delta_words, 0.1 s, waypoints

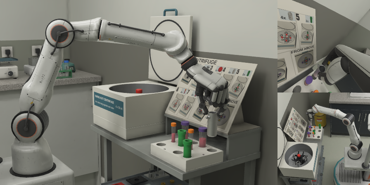R 280 330 1343, 7 99 15, 90 0 -44, 17, tips 22 39 176, 21 92 178, 9 64 89, -14 59 81, -31 59 73. Base. Camera 531, 0 19 98, 100 0 0

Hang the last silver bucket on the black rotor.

R left 8 up 25 away 8 tipaway 0 close 16t501510497i502489497m500500500r500501499l501499500 B500500500
